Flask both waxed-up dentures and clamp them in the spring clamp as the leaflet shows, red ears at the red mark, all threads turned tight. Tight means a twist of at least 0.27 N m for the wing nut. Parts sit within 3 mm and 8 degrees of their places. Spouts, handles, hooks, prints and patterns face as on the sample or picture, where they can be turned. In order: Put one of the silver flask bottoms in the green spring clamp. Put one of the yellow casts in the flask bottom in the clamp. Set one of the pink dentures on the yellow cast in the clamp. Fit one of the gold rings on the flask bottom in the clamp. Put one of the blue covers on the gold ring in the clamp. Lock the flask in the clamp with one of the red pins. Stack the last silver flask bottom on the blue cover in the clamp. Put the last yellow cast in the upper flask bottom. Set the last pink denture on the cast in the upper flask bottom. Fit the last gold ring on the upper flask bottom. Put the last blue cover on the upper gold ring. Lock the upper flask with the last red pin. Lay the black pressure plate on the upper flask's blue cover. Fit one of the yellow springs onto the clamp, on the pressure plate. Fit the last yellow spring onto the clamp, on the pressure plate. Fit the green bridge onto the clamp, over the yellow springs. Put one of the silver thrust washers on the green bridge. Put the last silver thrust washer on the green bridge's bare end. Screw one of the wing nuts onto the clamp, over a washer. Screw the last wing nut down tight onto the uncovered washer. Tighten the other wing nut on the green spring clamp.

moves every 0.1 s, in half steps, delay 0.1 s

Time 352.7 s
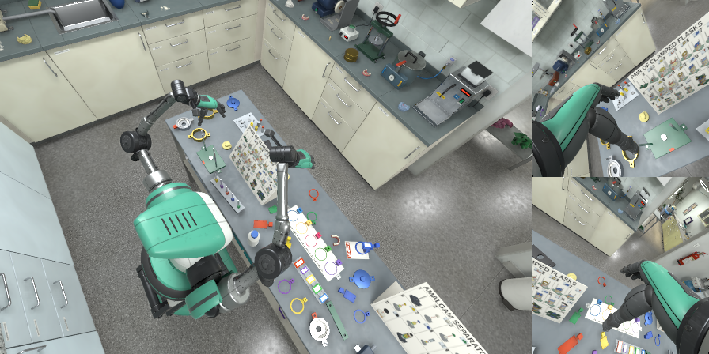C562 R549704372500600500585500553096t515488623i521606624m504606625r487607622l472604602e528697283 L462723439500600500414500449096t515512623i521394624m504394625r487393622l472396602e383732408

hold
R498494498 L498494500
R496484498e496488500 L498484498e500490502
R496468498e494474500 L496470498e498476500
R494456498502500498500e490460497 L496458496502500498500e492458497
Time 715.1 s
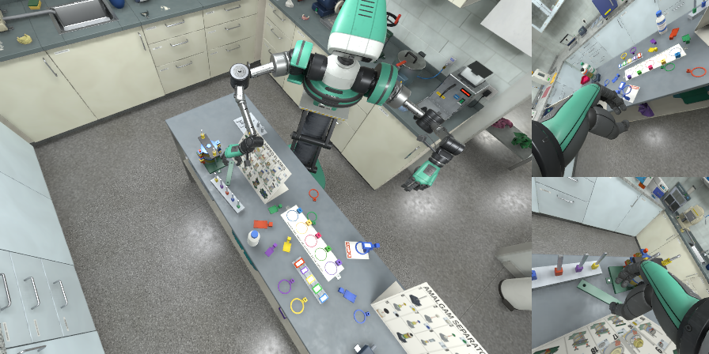C562 R486774412500600500401500511038t515520625i524573625m507574625r490540566l479539559e490704489 L679724370500600500562500578018t515469624i523436625m506437625r490460566l478461559e727715454

Re505460488
hold
hold
hold
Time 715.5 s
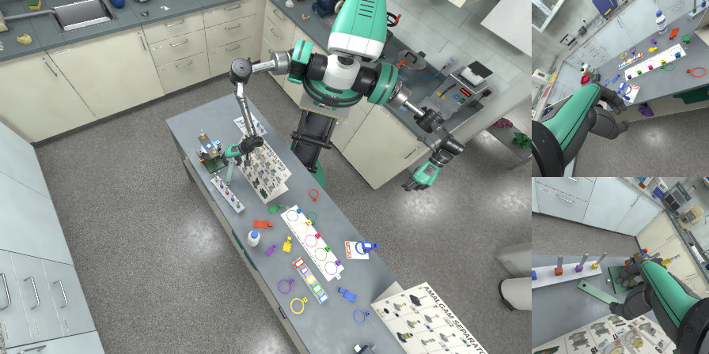C562 R486774412500600500401500511038t515520625i524573625m507574625r490540566l479539559e491697487 L679724370500600500562500578018t515469624i523436625m506437625r490460566l478461559e727715454

R500518500
R500540498500498500500e505508490
R498564500500498502500e509516481
R492576501500498502500
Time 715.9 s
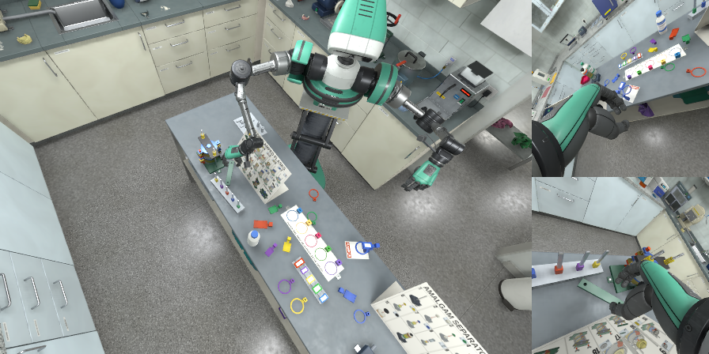C562 R486779411500600500401500510038t515520625i524573625m507574625r490540566l479539559e492698485 L678724370500600500562500578018t515469624i523436625m506437625r490460566l478461559e727715454

R488574507
R481560511
R483538509
R488524507
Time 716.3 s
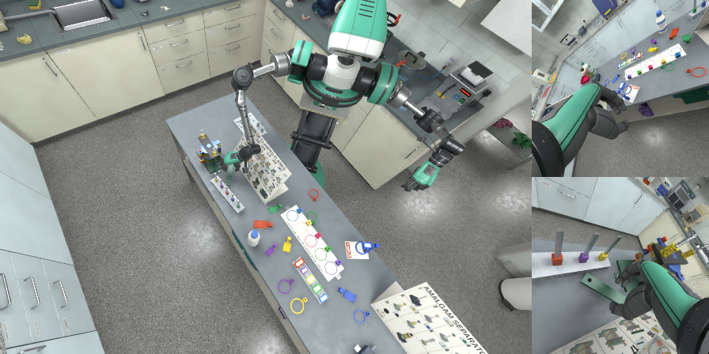C562 R484792413500600501400500510038t515520625i524573625m507574625r490540566l479539559e493703484 L679724369500600500562500578018t515469624i523436625m506437625r490460566l478461559e727715454

hold
R498502502
hold
R500500500
R500502500
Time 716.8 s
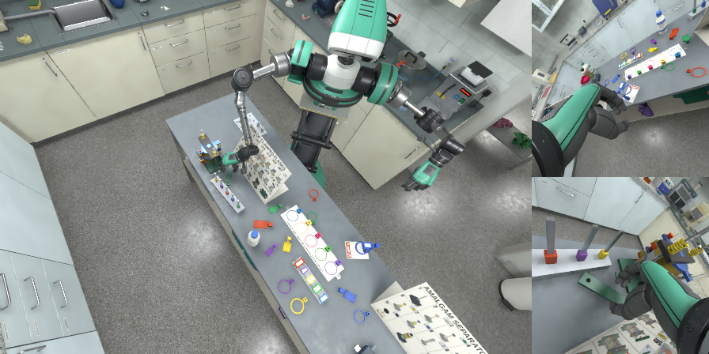C562 R482795413500600500400500510038t515520625i524573625m507574625r490540566l479539559e493704484 L679724370500600500562500578018t515469624i523436625m506437625r490460566l478461559e727715454

R502514498
R502526498
R502530498
R500522500
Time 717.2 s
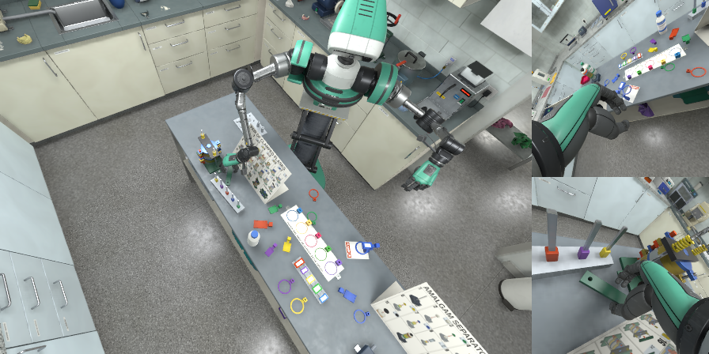C562 R482799413500600500400500509038t515520625i524573625m507574625r490540566l479539559e494707482 L679724370500600500562500578018t515469624i523436625m506437625r490460566l478461559e727715454

R500512500
hold
Rt501500500
hold
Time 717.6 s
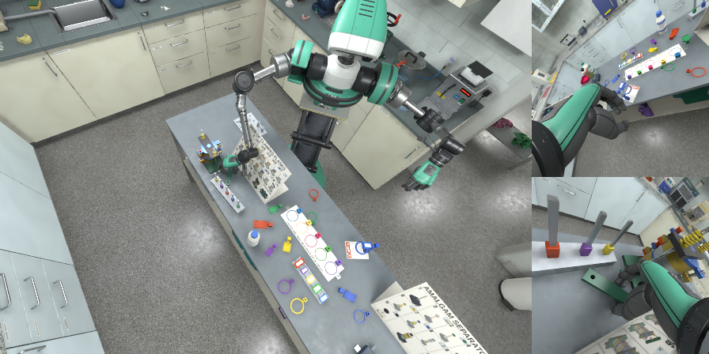C562 R482801413500600500400500510038t514520624i524573625m507574625r490540566l479539559e494707482 L679724370500600500562500578018t515469624i523436625m506437625r490460566l478461559e727715454

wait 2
Rt501503500i500497500m500497500
Rt501505500i500495500m500495500
hold
Rt501505500i500494500m500495500
Rt500505500i500495500m500495500
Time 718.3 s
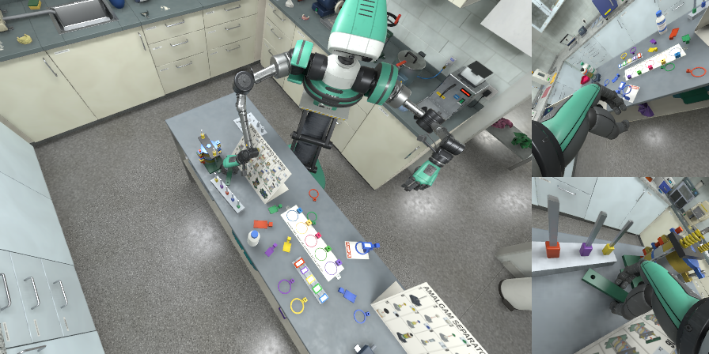C562 R482801413500600500400500509032t515522625i524569625m507569625r490540566l479539559e494707482 L679724370500600500562500578018t515469624i523436625m506437625r490460566l478461559e727715454

Rt500505500i500494500m500495500
Rt500506500i500494500m500495500
Rt500507500i500494500m500495500
Rt501502500m500500499
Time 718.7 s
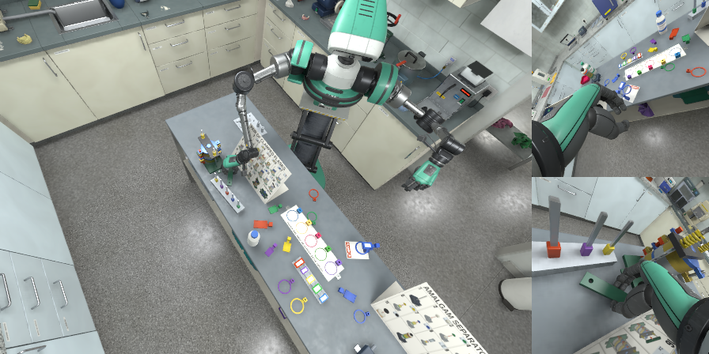C562 R483801413500600500400500509025t514524625i524563626m507564626r490540566l479539559e494707482 L679724370500600500562500578018t515469624i523436625m506437625r490460566l478461559e727715454

Rt501512497i499496498m499496498r500500499
Rt502521493i498492496m499492496r500500497l500500498
Rt503528490i498489495m499488495l501500497
Rt503526491i498488496r500500497
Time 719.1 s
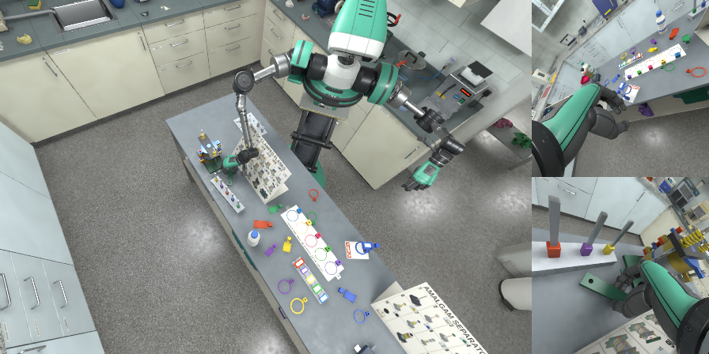C562 R483801413500600500400500509021t514526624i524562625m506563625r490540564l479539558e494707482 L679724370500600500562500578018t515469624i523436625m506437625r490460566l478461559e727715454

Rr500500497l501501497
Rr500500497
Rr500500497l500500498
Rr500500497l500500498
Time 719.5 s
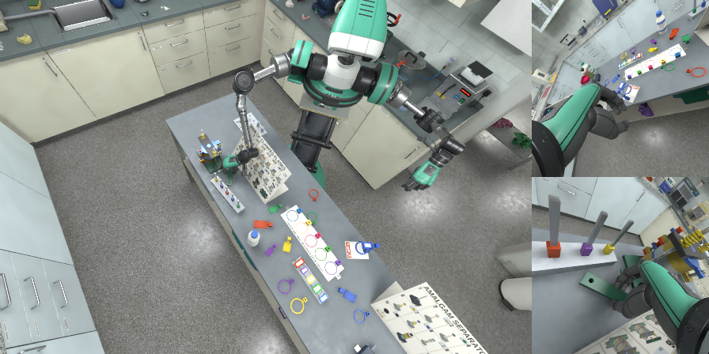C562 R483801413500600500400500509021t515527624i524562625m506563625r491540560l479539555e494707482 L679724370500600500562500578018t515469624i523436625m506437625r490460566l478461559e727715454

R498502502
R498492502
R498476502r499501498l500501498e493482508
R504454502e491474509
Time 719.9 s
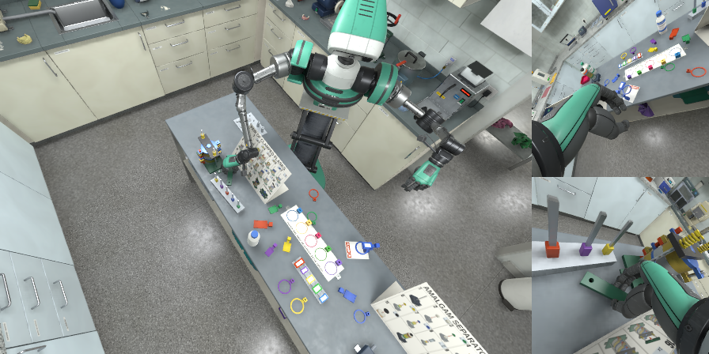C562 R482799413500600500400500509021t515527624i524562625m506563625r490540558l479540553e494706483 L678724369500600500562500578018t515469624i523436625m506437625r490460566l478461559e727715454

R510436505e489470515
R516414505t502525492r500502499l500501499
R520402505
R520390507
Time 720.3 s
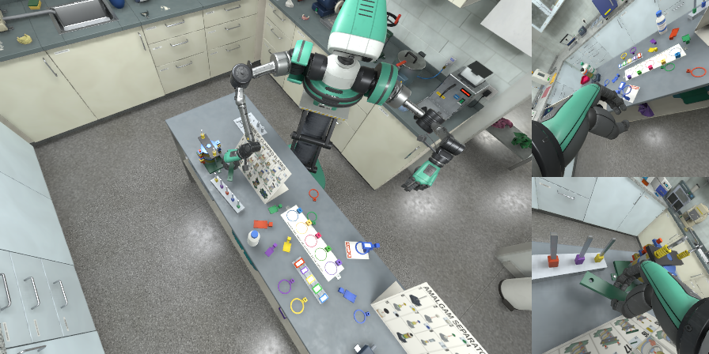C562 R485783414499600500400499509021t514527624i524562625m506563625r490542556l478541551e491699487 L679724370500600500562500578018t515469624i523436625m506437625r490460566l478461559e727715454

R515382509500498498500e486460535
R503378512500492498500e485458543
R491378517502484500500e483468553
R470384526500472502500e483476573
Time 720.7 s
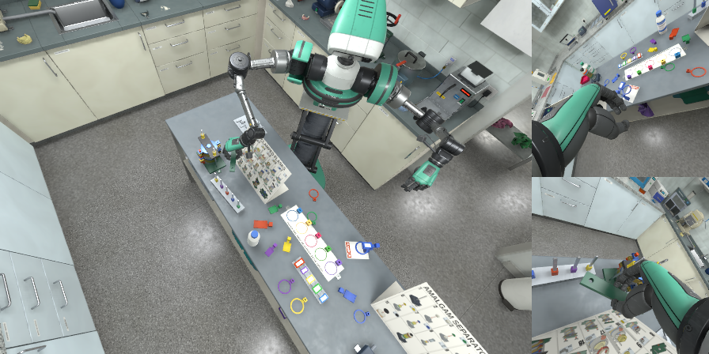C562 R486758416500600500400500504021t514527624i524562625m506563625r490542556l478541551e488692496 L678724369500600500562500578018t515469624i523436625m506437625r490460566l478461559e727715454

R450398535500462502500
R425424543500454500500
R407450550500450500500
R398476552498452502500
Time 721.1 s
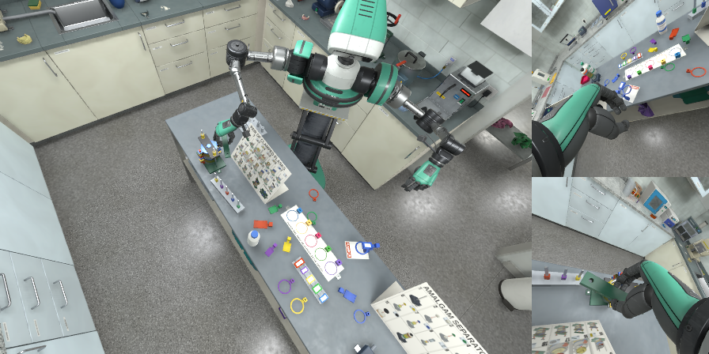C562 R472742425500600500404499474021t514527624i524562625m506563625r490542556l478541551e485693517 L679724370500600500562500578018t515469624i523436625m506437625r490460566l478461559e727715454

R403496548498456502500
R421516537498464502500
R444530526498474502500
R473532514
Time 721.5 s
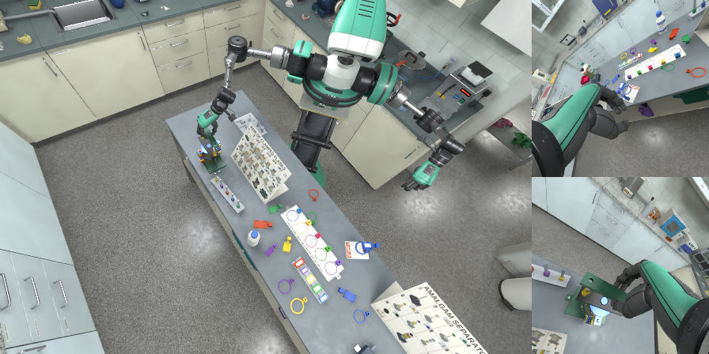C562 R455744432499600498414499449021t514527624i524562625m506563625r490542556l478541551e486699532 L678724370500600500562500578018t515469624i523436625m506437625r490460566l478461559e727715454

R492526505500496502500
R502516500
hold
hold
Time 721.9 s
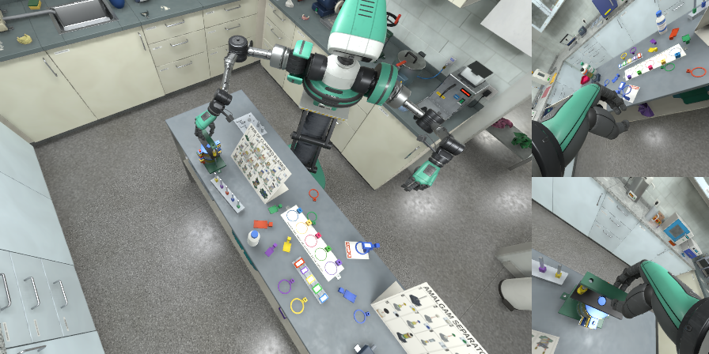C562 R454748433498600498415498448021t514527624i524562625m506563625r490542556l478541551e486699533 L678724369500600500562500578018t515469624i523436625m506437625r490460566l478461559e727715454

R500498500
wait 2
R500502500
R500506500
R500510500
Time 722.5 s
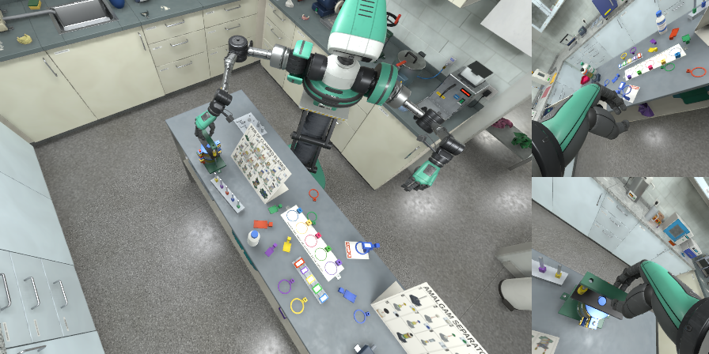C562 R454748433498600498415498448021t514527624i524562625m506563625r490542556l478541551e486699533 L678724370500600500562500578018t515469624i523436625m506437625r490460566l478461559e727715454

R500510500
R500512502
R500510502
R500510500t501524492i498487495r500501500
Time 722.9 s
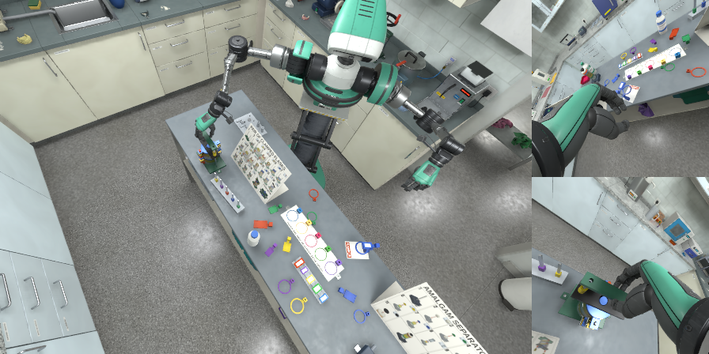C562 R454751433499600498415498448021t514527624i524562625m506563625r490542556l478541551e486699533 L678724370500600500562500578018t515469624i523436625m506437625r490460566l478461559e727715454

R500510500
R500510500
R500510500
R500512500
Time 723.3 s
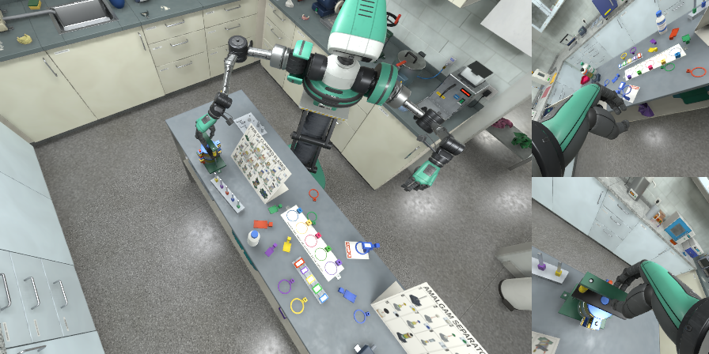C562 R454753433499600498415498448021t514527624i524562625m506563625r490543556l478541551e486699533 L678724370500600500562500578018t515469624i523436625m506437625r490460566l478461559e727715454

R500512500
R500510500
R500510500
R500510500
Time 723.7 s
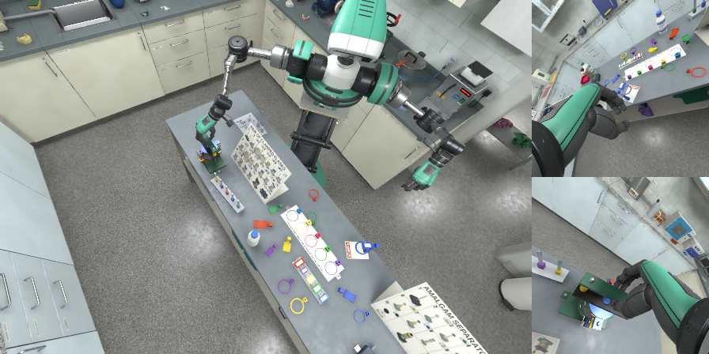C562 R454756433498600498415498448021t514527624i524562625m506563625r490543556l478541551e486700532 L678724370500600500562500578018t515469624i523436625m506437625r490460566l478461559e727715454

R500510500
R500510500
R500512500
R500512500
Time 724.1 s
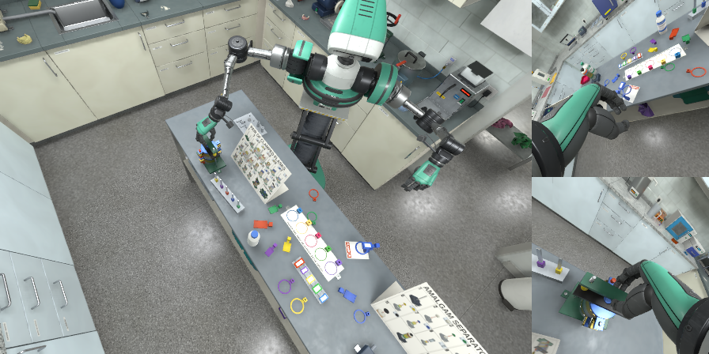C562 R454758433499600498415498448021t514527624i524562625m506563625r490543556l478541551e486700532 L678724370500600500562500578018t515469624i523436625m506437625r490460566l478461559e727715454

R500510500
hold
R500498500
hold
